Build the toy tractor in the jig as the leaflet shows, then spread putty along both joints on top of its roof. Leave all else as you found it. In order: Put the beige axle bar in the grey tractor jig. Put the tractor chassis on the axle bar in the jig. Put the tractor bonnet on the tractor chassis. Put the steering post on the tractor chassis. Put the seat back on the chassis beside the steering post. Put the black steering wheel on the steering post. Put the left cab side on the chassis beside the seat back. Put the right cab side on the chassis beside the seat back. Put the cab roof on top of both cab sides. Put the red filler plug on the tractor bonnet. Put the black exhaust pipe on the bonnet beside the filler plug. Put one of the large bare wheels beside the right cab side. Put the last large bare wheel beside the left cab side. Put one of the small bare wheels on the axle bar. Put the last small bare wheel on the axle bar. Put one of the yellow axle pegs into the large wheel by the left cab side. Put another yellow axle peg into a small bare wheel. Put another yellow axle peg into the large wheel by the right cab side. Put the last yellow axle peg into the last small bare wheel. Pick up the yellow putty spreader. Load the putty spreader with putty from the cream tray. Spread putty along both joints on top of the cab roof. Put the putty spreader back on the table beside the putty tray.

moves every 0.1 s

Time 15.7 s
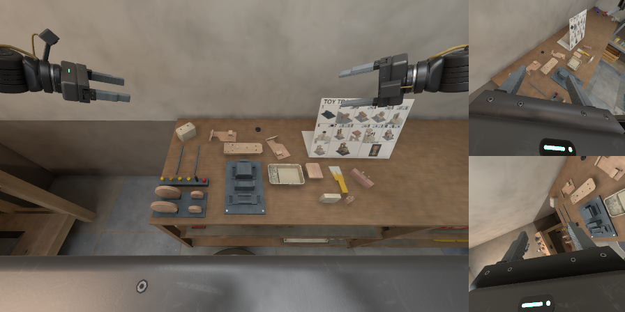C554 R573576364425550543543587475080e646567281 L419576365575550543550500413080e344536274 E500555

R500528500e500524499 L501527500e500524500
R500526500e500524499 L500526500e500524500
R500522500e500523500 L500523500e500523500
R500522499e500523500 L500522500e500523500
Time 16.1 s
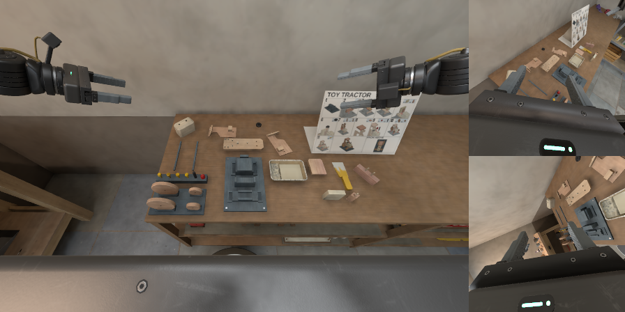C554 R573578364425550543543587475080e646567281 L419577365575550543550500413080e343536274 E500555

R500523499e500523500 L500523500e500524500
R500522500e500522500 L500522500e500523500
R500522500e500522500 L500522500e500522500
R500521500e500522500 L500521500e500522500
